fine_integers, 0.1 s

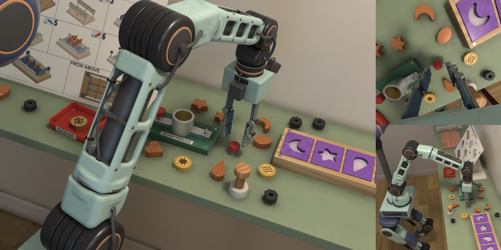R 529 -54 992, -1 0 -100, -10 -100 0, 44. Camera -412 -400 1794, 70 36 -62, 51 -85 9
52917,-5441,99190,31371,-1542,-78,4388

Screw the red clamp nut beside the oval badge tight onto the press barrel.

52994,-5322,98690,31366,-1558,-71,4388
